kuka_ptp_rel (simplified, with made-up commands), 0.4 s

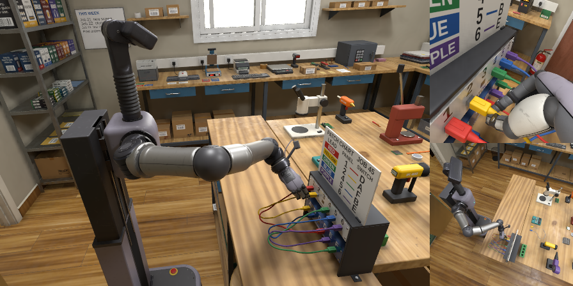R joints 109 40 60 95 56 87 -19, 604 -223 165, 57 0 -82, 0 -100 0, 0, tips 11 33 104, 14 45 106, 5 37 55, -8 34 49. Torso joints 833. Base. Camera 252 -867 737, 8 88 -47, 99 -11 -4

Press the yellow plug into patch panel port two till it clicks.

PTP_REL {A1 -0.60, A2 -1.48, A3 0.16, A4 -2.33, A5 0.35, A6 -0.60, A7 -0.58}
GRIP(0.3)
SET_thumb({thumb_x 0.3, thumb_y 1.2, thumb_z -0.5})
SET_index({index_x 0.0, index_y -1.0, index_z -0.5})
SET_middle({middle_x 0.0, middle_y 0.5, middle_z -1.4})
SET_ring({ring_x 0.0, ring_y 1.0, ring_z -0.9})
